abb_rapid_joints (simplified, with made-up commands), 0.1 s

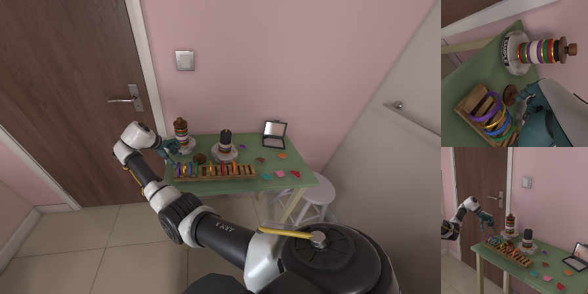R joints 52 -8 55 -45 -97 19, 590 -272 122, -46 -35 -82, 79 -57 -20, 57, tips 15 -2 124, 15 96 125, 6 44 74, -10 40 66, -21 40 59. Torso joints 302. Head -41 38. Camera 91 -59 650, 55 -52 -66, -66 -75 5
MoveAbsJ [52.1,-8.2,54.6,-45.3,-96.6,19.2], v10, fine, tool0;
g_MoveTo 56.5;
Set_thumb [15.1,-2.0,124.4];
Set_index [14.9,95.6,125.3];
Set_middle [6.2,43.5,74.0];
Set_ring [-9.7,40.2,66.0];
Set_little [-21.1,39.5,59.4];
Set_torso [301.9];
Set_head [-41.3,37.9];

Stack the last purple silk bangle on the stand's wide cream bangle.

MoveAbsJ [54.8,-8.3,44.7,-47.5,-93.5,22.1], v400, fine, tool0;
Set_thumb [15.1,-2.1,124.4];
Set_middle [6.2,43.5,74.1];
Set_ring [-9.8,40.2,65.6];
Set_little [-21.7,39.5,59.7];
